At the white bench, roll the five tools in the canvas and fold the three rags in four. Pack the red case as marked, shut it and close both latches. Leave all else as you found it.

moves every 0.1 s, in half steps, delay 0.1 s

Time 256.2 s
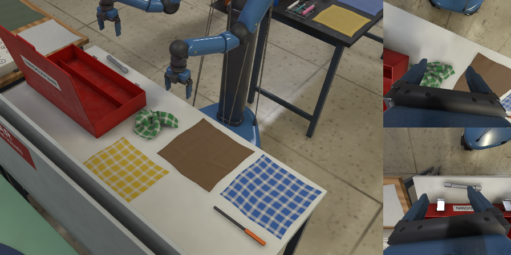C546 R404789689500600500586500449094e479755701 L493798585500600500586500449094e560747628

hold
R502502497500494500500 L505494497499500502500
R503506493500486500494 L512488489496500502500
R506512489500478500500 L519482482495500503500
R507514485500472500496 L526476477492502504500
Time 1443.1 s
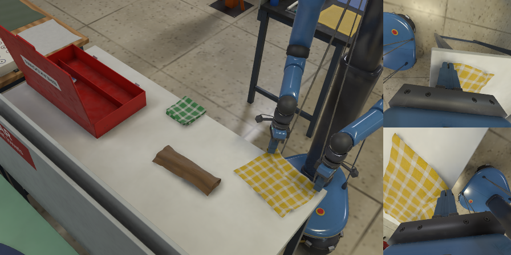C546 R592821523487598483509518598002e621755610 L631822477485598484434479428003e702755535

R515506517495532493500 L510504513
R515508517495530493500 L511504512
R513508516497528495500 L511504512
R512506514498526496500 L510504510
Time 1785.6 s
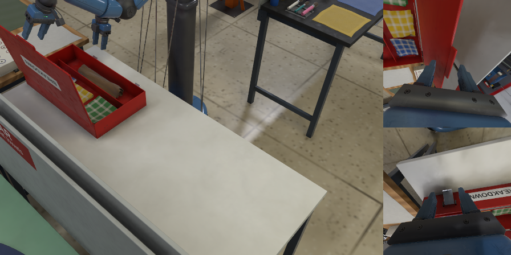C546 R389806681480596479574500433054e431750768 L354723574450586490439457433050e438715621

L482528493498500499496
L483526492500500500491
L483528492
L486528492
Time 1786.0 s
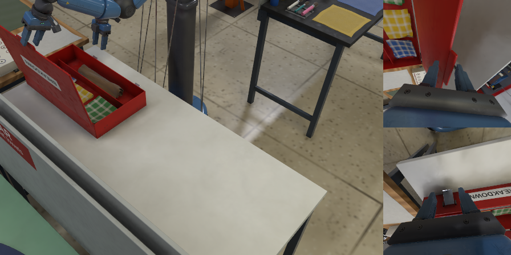C546 R389806681480596479574500433054e431750768 L350729573451586490439457433041e437714622

L489522494
L493514497
L496506499
L500502500500500500497
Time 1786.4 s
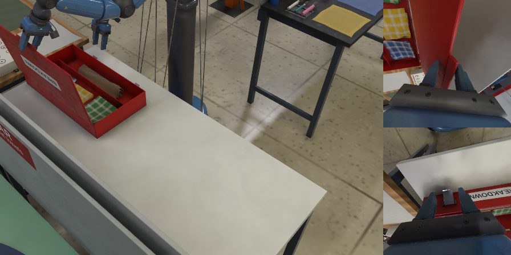C546 R389806681480596479574500433054e431750768 L348734572451586490439457433041e437713622

hold
hold
hold
hold
hold
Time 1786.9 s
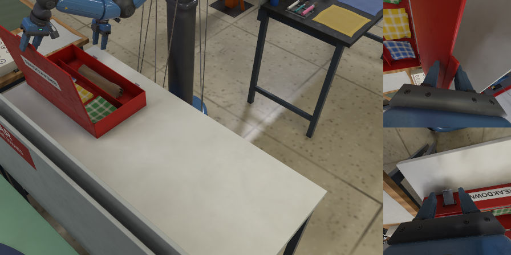C546 R389806681480596478574500433054e431750768 L348734572451586490439457433038e437713622

L508496509499500502500
L518494519496500502497
L528494530495500503500
L533496536495500506497
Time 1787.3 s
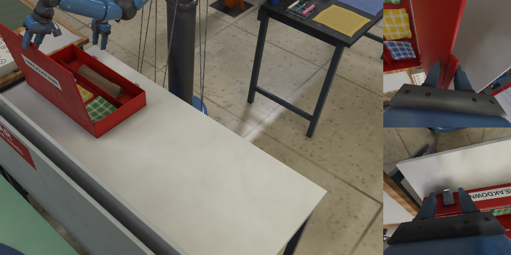C546 R389806681480596479574500433054e431750768 L350733574450586488440455434035e438716623

L536496539495500506500
L537500540495500503500
L534502537495500503500
L533504536495502503496
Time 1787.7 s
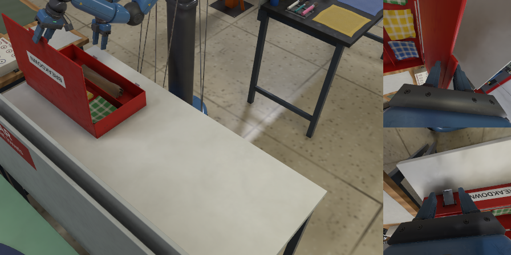C546 R389806681480596478574500433054e431750768 L358732583446583484442450436033e444727629

L534504537493502505500
L534504537495500506500
L534506537496500505500
L531508538495500503496
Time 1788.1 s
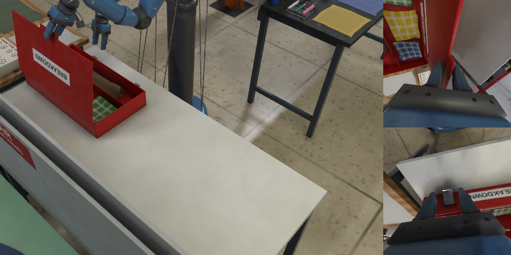C546 R389806681480596479574500433054e431750768 L366733591443580481444445438029e451735636

L533510536493500505500
L533512536495500506500
L531514535495500506500
L531516535493500505497
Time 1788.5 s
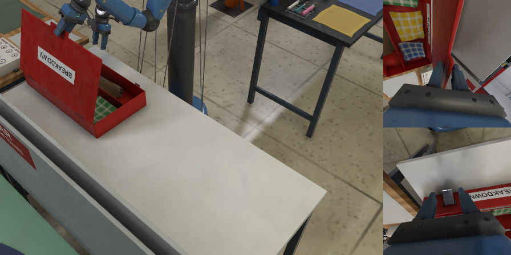C546 R389806681480596478574500433054e431750768 L373735599439576477446440441025e459743643

L532518533493500505500
L531518532495500506500
L529520534496500505500
L529520534493500505496
